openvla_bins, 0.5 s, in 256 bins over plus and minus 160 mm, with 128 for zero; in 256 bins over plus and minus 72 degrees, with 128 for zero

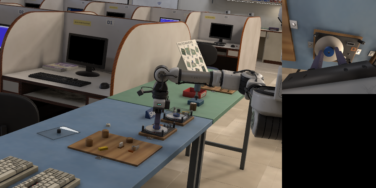R 68 133 1778, -8 97 23, 6 -23 97, 38. Camera 578, 8 -97 -23

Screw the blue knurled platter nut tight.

128 128 128 136 31 104 88
